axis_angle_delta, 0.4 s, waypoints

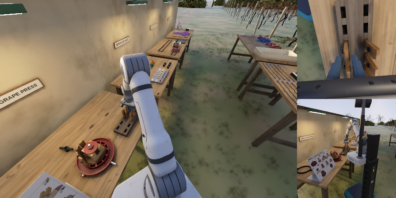R 602 -77 164, 1 0 -100, 79 61 1, 24. Base. Camera -5 108 844, 64 -38 -67, -50 -86 0

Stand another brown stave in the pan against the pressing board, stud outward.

position: 0.0 0.0 -3.0; rotation: 0.20 0.90 -0.38 0.1
base: 0.0 0.0 0.0
